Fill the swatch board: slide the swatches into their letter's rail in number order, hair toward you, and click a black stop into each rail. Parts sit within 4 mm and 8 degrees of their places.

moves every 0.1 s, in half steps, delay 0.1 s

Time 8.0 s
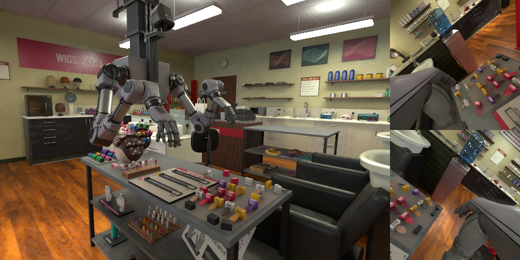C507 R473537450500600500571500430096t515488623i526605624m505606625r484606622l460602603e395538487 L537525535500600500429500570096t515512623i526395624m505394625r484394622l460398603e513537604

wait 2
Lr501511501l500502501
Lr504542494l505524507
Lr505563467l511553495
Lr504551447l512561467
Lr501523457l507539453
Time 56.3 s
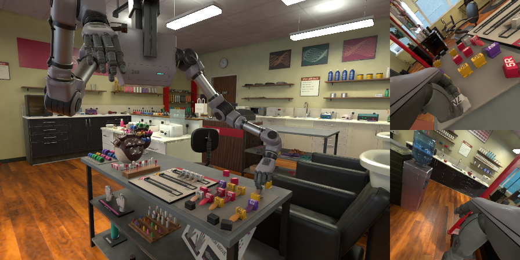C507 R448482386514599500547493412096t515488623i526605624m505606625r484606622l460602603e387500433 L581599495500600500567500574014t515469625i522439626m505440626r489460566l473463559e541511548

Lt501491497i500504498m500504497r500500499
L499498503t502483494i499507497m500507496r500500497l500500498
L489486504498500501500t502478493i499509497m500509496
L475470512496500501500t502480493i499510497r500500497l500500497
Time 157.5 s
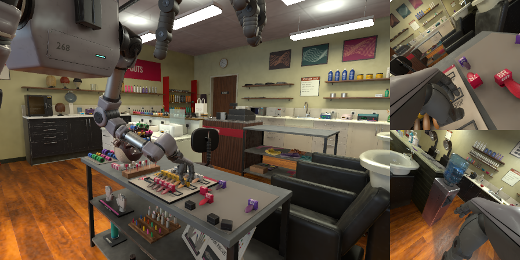C507 R501482316511599508592493461096t515488623i526605624m505606625r484606622l460602603e424500313 L493591489504600498432501427029t515476624i522432625m505433625r489459561l473462556e400517494

L581506492502498506500t500499500r500500503l500500502
L555510493501498504500
L535512495
L513512499503500501500
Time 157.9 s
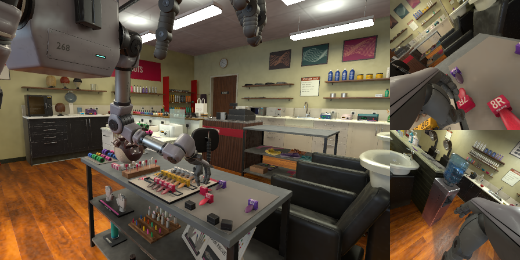C507 R501482316511599508592493461096t515488623i526605624m505606625r484606622l460602603e424500313 L510593488500600499432500426033t515477624i523430625m505429625r489460566l473462559e416524491

hold
L500502500
hold
hold
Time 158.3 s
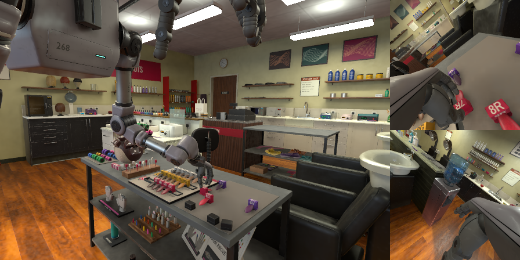C507 R501482316511599508592493461096t515488623i526605624m505606625r484606622l460602603e424500313 L512594488500600500432500426033t515477624i523430625m505429625r489460566l473462559e419524489

hold
L498514501t500496500i500503500m500504500
L498526501500502500500t500495500i500504500m500505500
L500522500t500495500i500504500m500505500
L500512500t500495500i500504500m500505500
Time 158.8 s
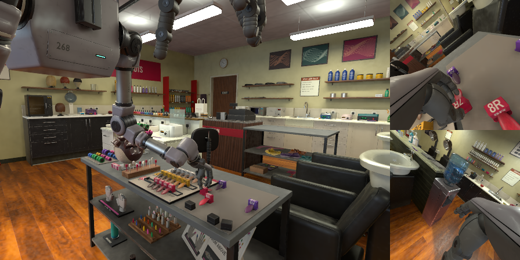C507 R501482316511599508592493461096t515488623i526605624m505606625r484606622l460602603e424500313 L512597488500600500432500427027t515474624i522432625m505432626r489460566l473462559e419525489

Lt500496500i500504500m500505500
L500502500t500496500i500504500m500505500
Lt500496500i500504500m500506500
Lt500495500i500504500m500506500
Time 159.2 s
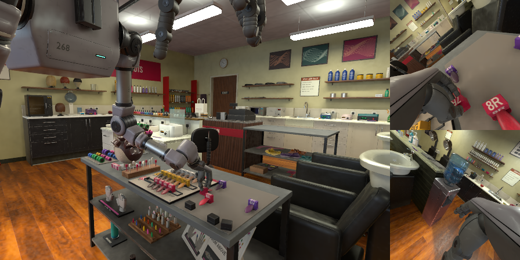C507 R501482316511599508592493461096t515488623i526605624m505606625r484606622l460602603e424500313 L512599488500600500432500427017t515469624i522437625m505438626r489460566l473462559e419525488

Lt500500499i500504500m500500499
L500498500t500500499
L499486498502508499500t500491497i500503499m500506497r500500499
L499470496502522499500t501482495i500505498m500510497r500500497l500500498
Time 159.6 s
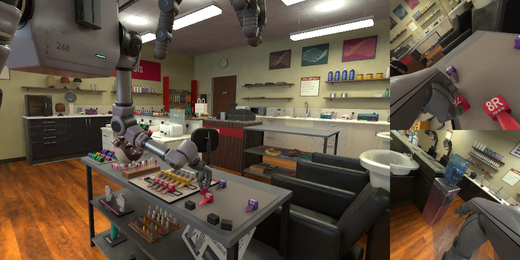C507 R501482316511599508592493461096t515488623i526605624m505606625r484606622l460602603e424500313 L512599488500600500432500427015t515470624i522440626m505440625r489460566l473462559e419525488

L495454493504540499500t502477493i499508497m500512496
L494444491504556499500i499509497r500500497l500500497
L491452488503568497500t502480493r500500497
L490468485505574496500l500500498
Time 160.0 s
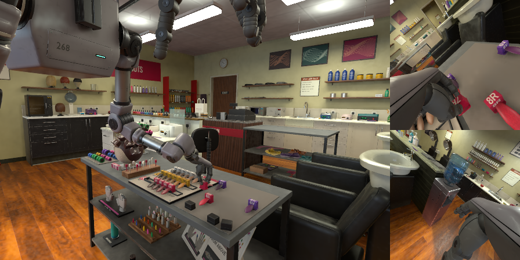C507 R501482316511599508592493461096t515488623i526605624m505606625r484606622l460602603e424500313 L511590486501600503415503448011t515467624i522440625m505441626r489459563l473462557e414522495

L485486484504574494500r500500497l500500498
L483496485502574495500
L480500487502574495500r500499497l500499498
L478500487500572494500
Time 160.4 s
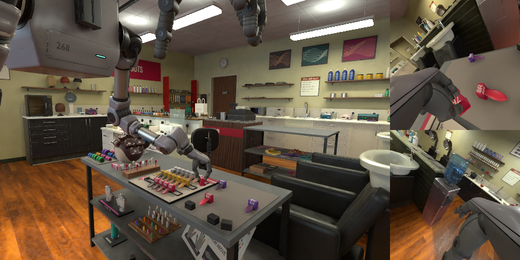C507 R501482316511599508592493461096t515488623i526605624m505606625r484606622l460602603e424500313 L509585483507600504400507501011t515467624i522440625m505441626r489459559l473462555e408514508

L474500489498574494500m500512494r500499498l500499498
L474500493498574494500
L472500494498572494500r500499498l500499498
L470502495498572494500
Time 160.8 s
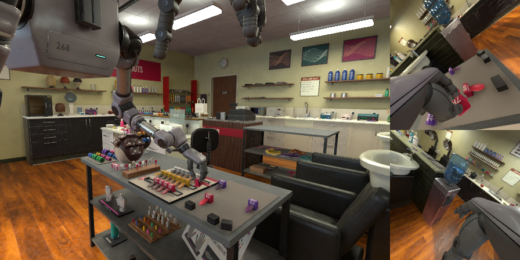C507 R501482316511599508592493461096t515488623i526605624m505606625r484606622l460602603e424500313 L504585480512599499415511552011t515467624i522440625m505441626r488458557l473461552e409506520

L471502497499570496500
L472502500497566497500
L470500501495568498500
L467500504495570498500
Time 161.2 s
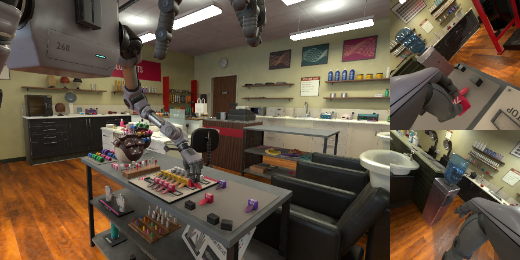C507 R501482316511599508592493461096t515488623i526605624m505606625r484606622l460602603e424500313 L497586479514599492453514587011t515467624i522440625m505441626r488457555l472460551e421494534

L468498506494572500500
L468498506494576500500
L470498510491576499500
L469500514492574501500
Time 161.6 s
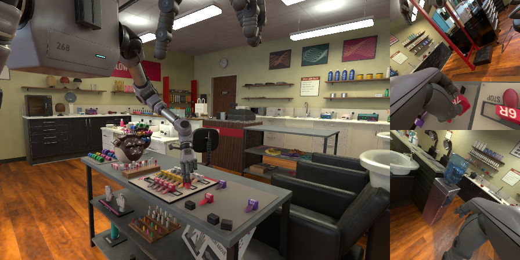C507 R501482316511599508592493461096t515488623i526605624m505606625r484606622l460602603e424500313 L490586480510598482504518598011t515467624i522440625m505441626r488457555l472460551e434489538

L471500518494574502500
L474502517494574502500
L479512517497562503500
L484524515497548503500
